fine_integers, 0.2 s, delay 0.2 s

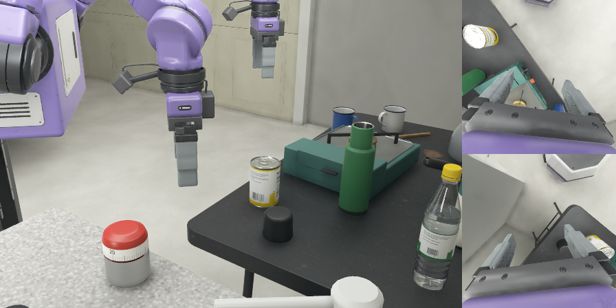R 345 -347 812, 0 0 -100, 0 100 0, 94. L 564 81 861, 0 0 -100, 0 100 0, 94. Camera 312 -1014 1118, 14 91 -40, 99 -15 0
34514,-34693,81247,4,31408,-3,9400,56379,8070,86090,1,31415,2,9400

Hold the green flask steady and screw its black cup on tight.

34523,-34697,76956,9,31409,-4,9400,56400,8090,81732,-1,31418,4,9400
